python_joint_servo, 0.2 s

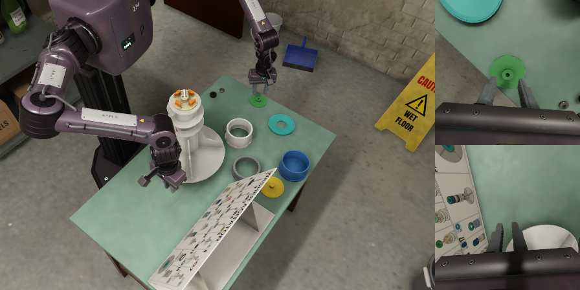R joints 113 56 -129 103 -68 8 53, 468 -317 873, 0 0 -100, -99 17 0, 15. L joints 92 47 -125 83 -57 5 73, 507 322 757, 0 0 -100, -81 -58 0, 38. Torso joints 699. Base. Camera 856 -755 1915, -26 52 -82, 88 48 2
right.servo_j([1.973, 0.985, -2.249, 1.790, -1.195, 0.137, 0.927])
right.gripper.move(0.015)
left.servo_j([1.606, 0.818, -2.183, 1.444, -0.988, 0.095, 1.266])
left.gripper.move(0.038)
torso.move(0.699)
base.move(0.000, 0.000, 0.000)

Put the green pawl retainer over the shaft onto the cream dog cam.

left.servo_j([1.573, 0.803, -2.181, 1.420, -0.964, 0.089, 1.264])
